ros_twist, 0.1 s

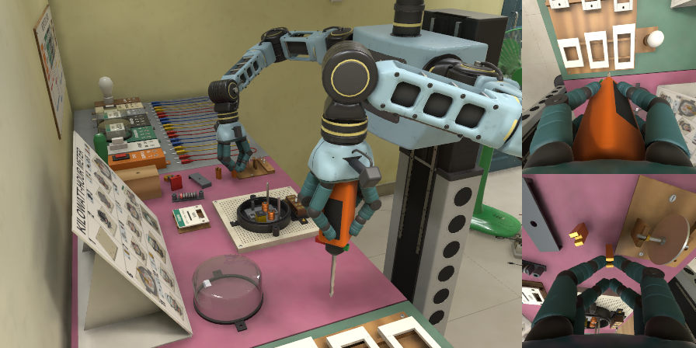R 390 -261 48, -6 24 -97, -97 -24 0, 5, tips 19 -9 131, 19 11 132, -19 6 130, -19 -6 130. L 432 393 258, 0 0 -100, 100 -9 0, 19, tips 19 18 130, 19 -18 130, -19 -17 130, -19 17 130. Base. Camera 718 868 612, -30 -84 -45, -94 34 -1

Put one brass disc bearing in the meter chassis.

right_twist: {linear: {x: 0.028, y: 0.164, z: 0.114}, angular: {x: 0.00, y: 0.00, z: -0.09}}
right_gripper: {position: 0.000}
right_thumb: {thumb_x: 0.000, thumb_y: 0.000, thumb_z: 0.000}
right_index: {index_x: 0.000, index_y: 0.000, index_z: 0.000}
right_middle: {middle_x: 0.000, middle_y: 0.000, middle_z: 0.000}
right_ring: {ring_x: 0.000, ring_y: 0.000, ring_z: 0.000}
left_twist: {linear: {x: 0.000, y: 0.000, z: 0.000}, angular: {x: 0.00, y: 0.00, z: 0.00}}
left_gripper: {position: 0.005}
left_thumb: {thumb_x: 0.000, thumb_y: 0.000, thumb_z: 0.000}
left_index: {index_x: 0.000, index_y: 0.000, index_z: 0.000}
left_middle: {middle_x: 0.000, middle_y: 0.000, middle_z: 0.000}
left_ring: {ring_x: 0.000, ring_y: 0.000, ring_z: 0.000}
cmd_vel: {linear: {x: 0.000, y: 0.000}, angular: {z: 0.00}}
